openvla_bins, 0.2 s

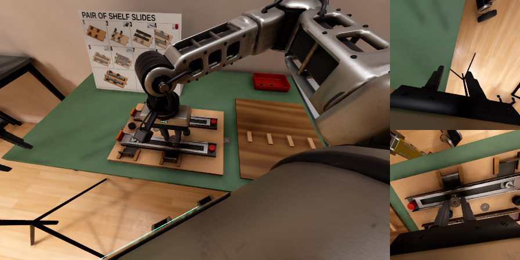R -69 22 401, 0 58 82, -99 -11 8, 27. L -473 68 340, 0 58 81, -14 81 -58, 52. Base. Head -25 54. Camera 393, 0 -58 -81

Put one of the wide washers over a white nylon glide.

128 132 131 128 128 128 51 128 128 128 128 128 128 121 128 128 128 128 128
